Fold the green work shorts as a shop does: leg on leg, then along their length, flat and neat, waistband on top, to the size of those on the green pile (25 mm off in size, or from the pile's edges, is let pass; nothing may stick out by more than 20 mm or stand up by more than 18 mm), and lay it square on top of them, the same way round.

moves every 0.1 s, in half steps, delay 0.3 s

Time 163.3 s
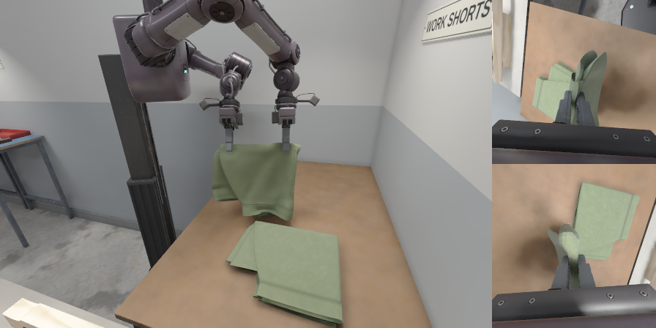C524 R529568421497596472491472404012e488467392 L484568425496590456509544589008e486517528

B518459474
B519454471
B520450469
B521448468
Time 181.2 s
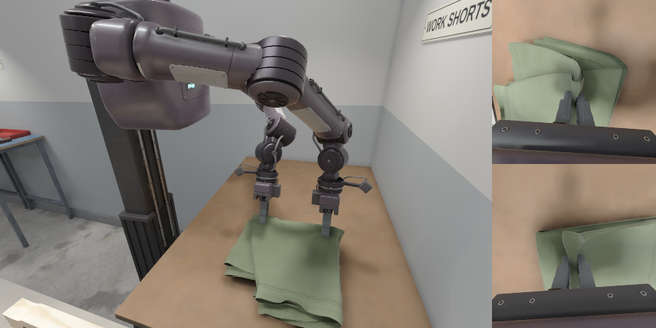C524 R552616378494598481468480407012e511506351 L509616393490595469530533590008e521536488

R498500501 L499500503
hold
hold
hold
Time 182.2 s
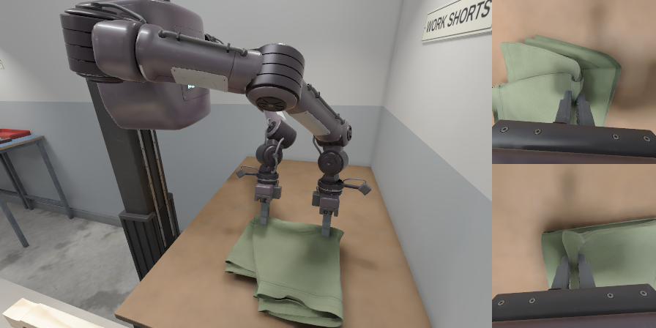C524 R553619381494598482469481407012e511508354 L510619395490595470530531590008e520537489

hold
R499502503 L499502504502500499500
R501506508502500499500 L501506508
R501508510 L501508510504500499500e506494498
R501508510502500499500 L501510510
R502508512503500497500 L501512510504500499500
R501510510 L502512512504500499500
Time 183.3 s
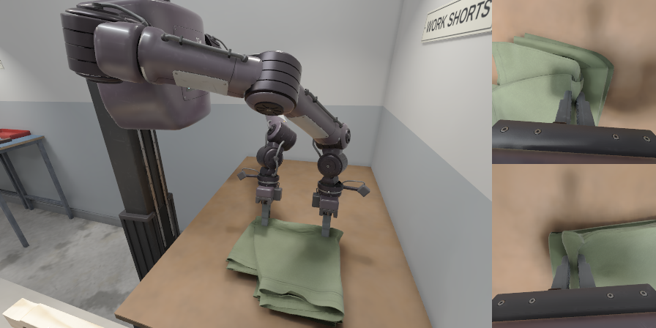C524 R554622384495599484468483407012e510511357 L511622398491596473531528591008e520536489

R500510506504500499500 L501512508504502499500
R500510506 L500512506504500499500
R500512506 L500512506504500499500
R501512508504500499500 L500512506504500501500
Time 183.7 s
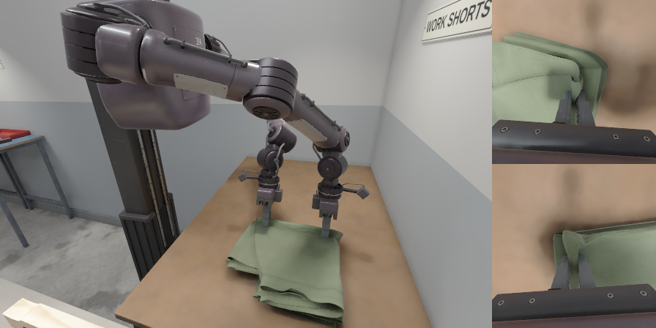C524 R555625386495599485468484407012e509513360 L512625400492597475531526591008e520536489

R501514508 L500512506504500501500
R500516506504500499504 L500514506
hold
hold
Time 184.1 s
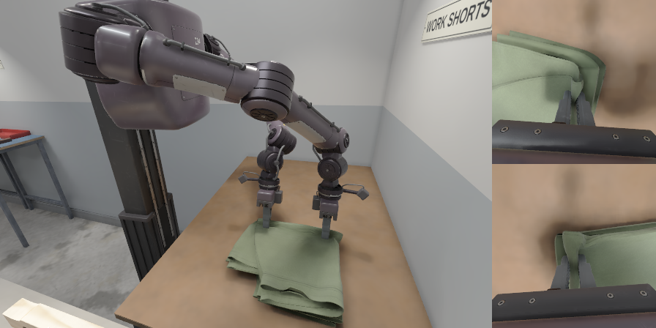C524 R555626386495599485468484407013e509515362 L512626401493597477531524592008e520537489

R500516506
R498516507506500498500
hold
hold
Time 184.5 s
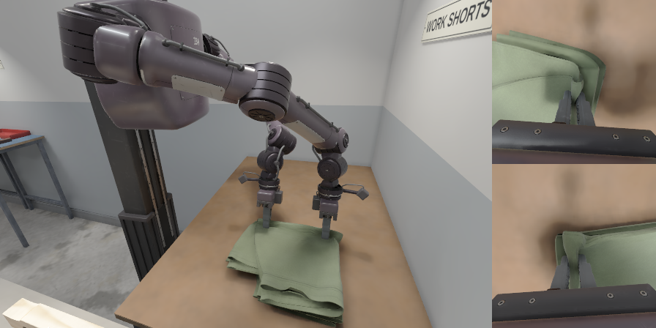C524 R556626386495599485468484407014e509515363 L512626401493597477531524592008e520537489

hold
hold
R500506506 L499506504
R499498504 L499500504
R499494504 L499496503504502499500
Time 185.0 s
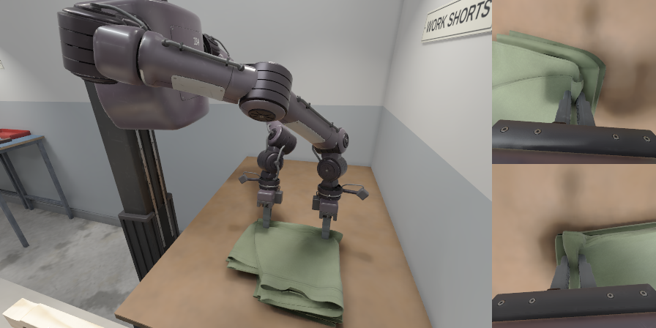C524 R556626386496599485468484407014e509515363 L512626401493597477531524592008e520537489

R497492505 L499492503
R497494505 L497494503
R496496506 L495498504
R496498508500500500504 L494500508
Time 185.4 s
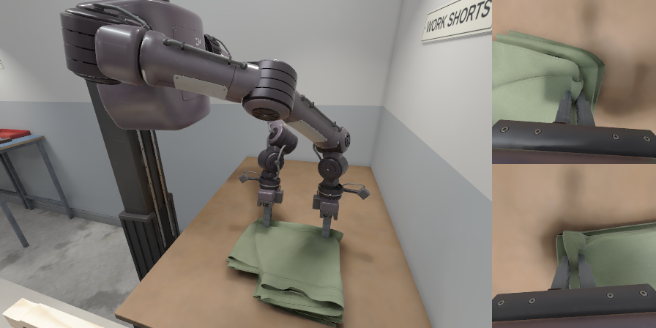C524 R556625387495599486468486406012e509514360 L512625401493597478532523592008e520537488

R496498508 L495500510
R494498508 L496500508
R496500506 L496500506
L497502503
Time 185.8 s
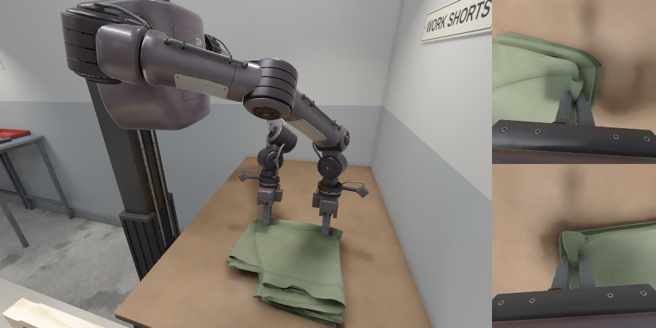C524 R556624388496599486469486406012e509513361 L512625402493597478532523592008e520536489

R496502501 L496504501
R497504499 L496506501
R497506499 L498508501
hold
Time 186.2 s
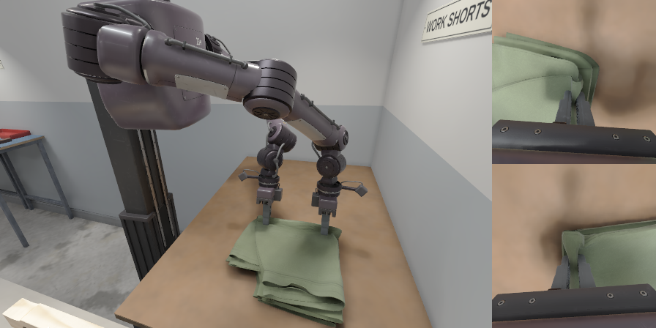C524 R556624389496599486468486406012e509513362 L512625403493597478532523592008e520536490

hold
hold
hold
hold
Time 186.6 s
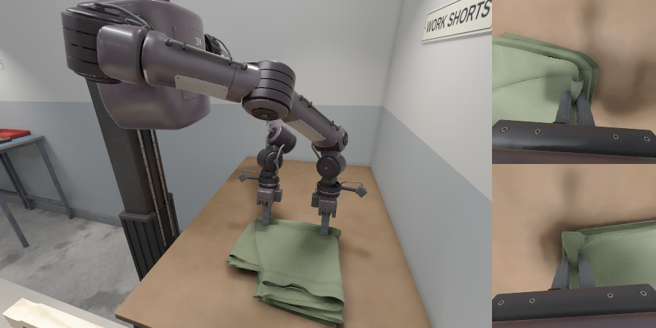C524 R556625389496599486468485406012e509514363 L512626403493597478532523592008e520536490

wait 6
R496504499502502499510 L496502499500500500510
R496504499502502499504 L496502499500500500508
hold
R497502497
R497502497500500500504
L499500498504500499500
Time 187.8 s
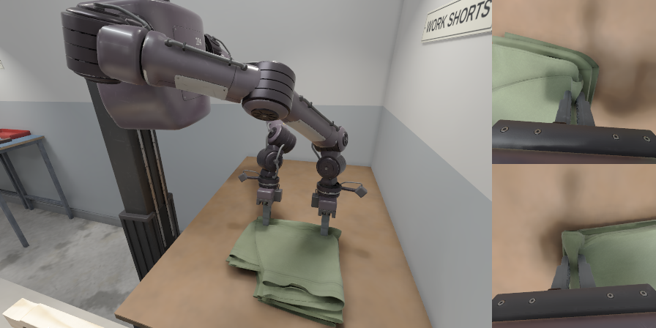C524 R556625389496599486468486406012e509514362 L512626404493597478532523592013e520536491

R495500497502500499508 L501502502506500498509
R497502499 L499502504506500498500
R498500501502500499506 L499502504504500499514
R497500503 L501502504504500499500
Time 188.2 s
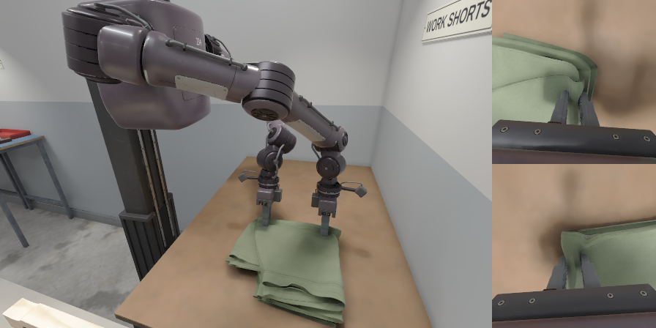C524 R556625390496599486468486406025e509514363 L512626404493598479532522592016e520537490

R498500501502500499505 L501502502506500498505
R499500503 L501502502506500498500
R498500501502500499505 L501500502506500498505
R497502503504500499500 L499502504506500498500
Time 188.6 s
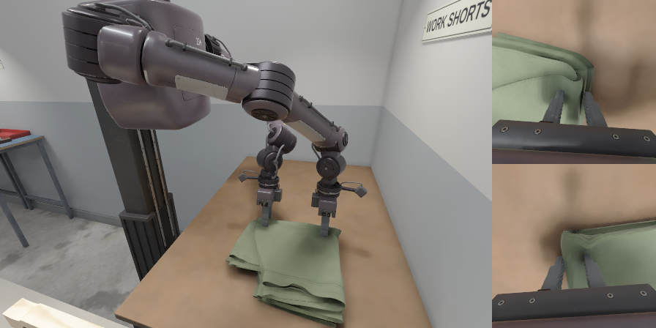C524 R556626390496599488468487406035e509514363 L512626405494598482532518593035e520537489

R499500503504500499506 L499502503506500498506
R499500503 L501502504
R497500503 L501502502504500499500
R497500505502500499500 L499502504506500498500
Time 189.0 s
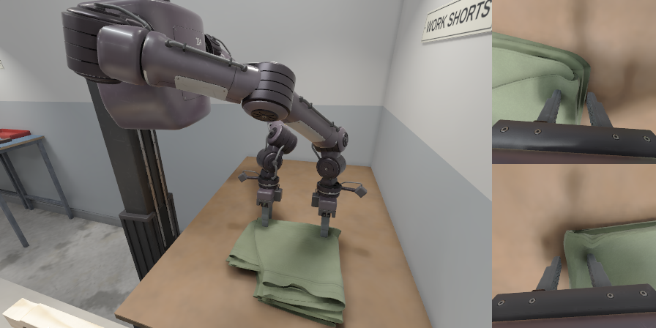C524 R556626391497599490468489406045e509515362 L513626406495599486532515594045e521537488

R499500504 L499502504506500498500e508496487
R499500504504500499500 L501502504506498498500
L502502506506500498500
R497496503 L501498504
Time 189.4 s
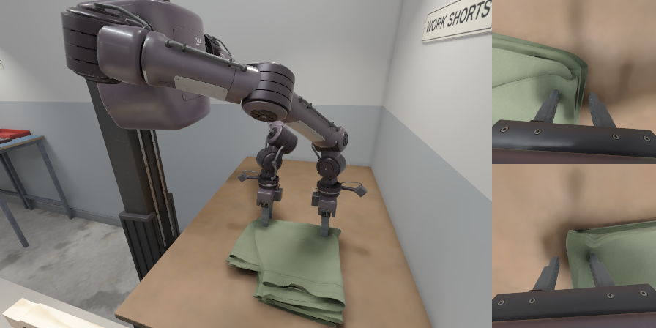C524 R557626392497599490468490406047e509515363 L513626407496599489533512594046e521537486

R497492503 L499494503
R498486501 L499488503
R497480499 L500482500
R497474499 L499474498
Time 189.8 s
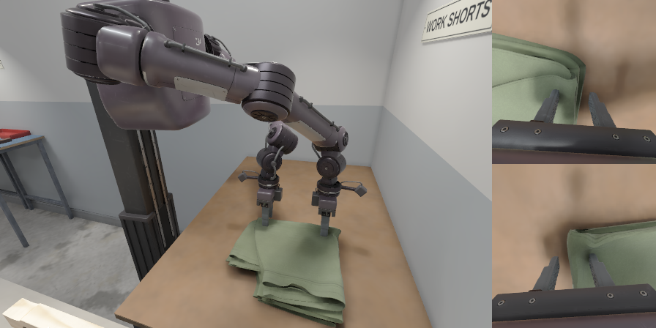C524 R557625393497600491468491406046e509515362 L513626408497600491533509594046e522536485

R496468499 L497468497
R497468497 L497470499
R497472497 L497472499
R497480499 L497482499
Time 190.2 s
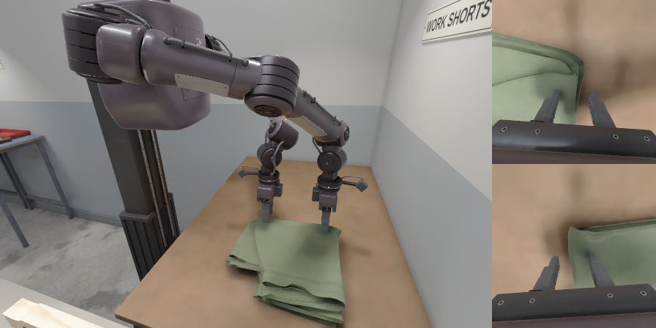C524 R557621393497600492468491406046e510512360 L513621408497600492533509594046e523535485

L497492499
hold
hold
hold
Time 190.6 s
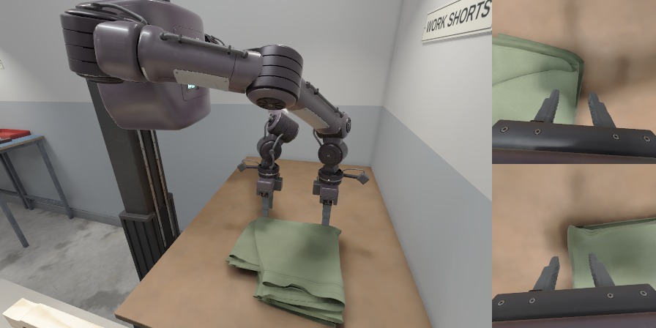C524 R557616393497600492468491406046e511508357 L513617408497600492533509594046e524533486

hold
R495500497 L497500499
R494500494 L497500497
hold
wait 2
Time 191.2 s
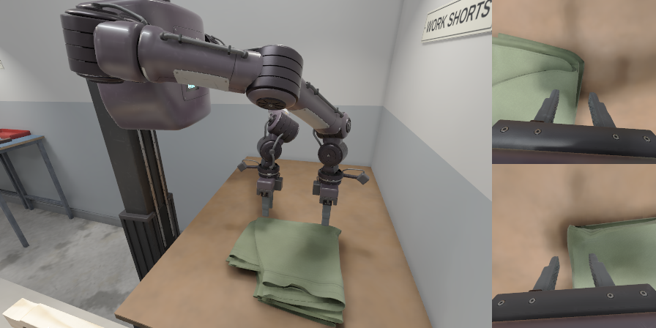C524 R557616393497600492468491406046e511508357 L513617408497600492533509594046e524533485

R501498496500500500495 L501500497500500500495
R504498492 L506500494502500499500
R506498492502500499493 L511498490501500497493
R509500489 L513498487501500497493
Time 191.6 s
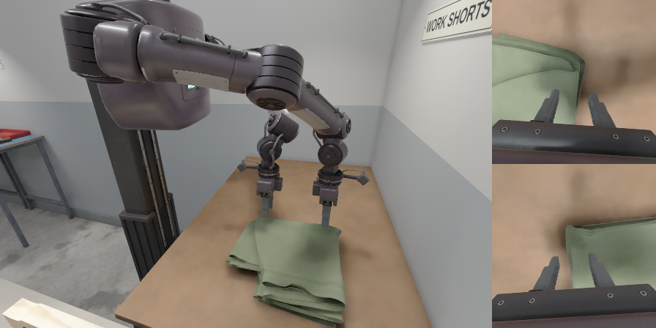C524 R557616392497600492468491406046e511508356 L513617408497600492533509594046e524533485

R510498486503500497493 L515498487502498499493
R509498489 L513498487502500499493
R509498489502500499493 L513498489502500499493
R509498489 L511498490502500499493
